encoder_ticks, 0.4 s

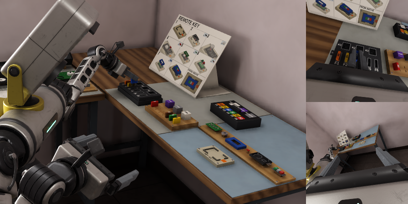R joints 26 48 36 121 -57 89 7, 327 -263 289, 38 91 -15, 83 -41 -37, 110. L joints -21 53 86 73 -122 75 -30, 202 818 83, 66 49 -57, 60 -80 0, 7. Torso joints 220. Base. Camera 502 -1175 792, -10 92 -37, 99 13 7
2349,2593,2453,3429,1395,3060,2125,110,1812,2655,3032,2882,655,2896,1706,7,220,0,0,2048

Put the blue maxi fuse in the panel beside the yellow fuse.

2345,2590,2455,3431,1394,3061,2123,110,1831,2627,3014,2881,648,2876,1684,0,221,0,0,2048
